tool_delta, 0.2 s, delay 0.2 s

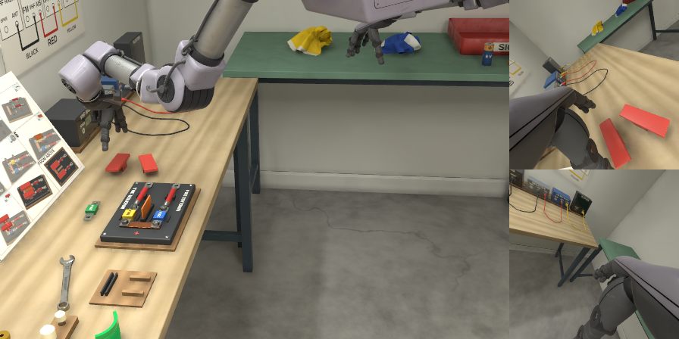R 318 521 1737, 0 100 0, -64 0 77, 96, tips 15 -12 123, 26 105 124, 5 106 125, -16 106 122, -40 102 103. L -377 610 1390, 0 100 0, -14 0 -99, 96, tips 15 12 123, 26 -104 125, 5 -106 125, -11 -40 66, -27 -38 59. Base. Camera 704, -1 46 89, 100 3 0

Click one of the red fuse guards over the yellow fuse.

R500500500 L500498533t500500500i500499500m500500500r500500500l500500500
